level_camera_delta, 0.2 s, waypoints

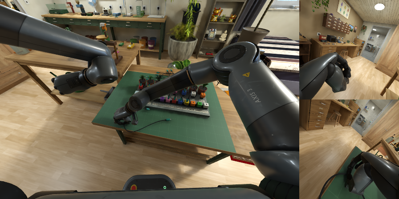R -152 527 294, 0 100 -1, -99 0 12, 0, tips 18 37 108, 24 50 109, 6 45 63, -14 43 56. L -351 264 336, -64 55 53, 70 13 70, 0, tips 13 -52 100, 24 -41 100, 6 -44 68, -13 -41 61. Base. Head -1 47. Camera 528, 0 74 68, 100 0 0

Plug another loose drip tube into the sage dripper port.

R513501507500503500500t501513494i499488492m500500500r500500501 L502500501500500500500t500512508i501487510m500500497r500500497 B497500512
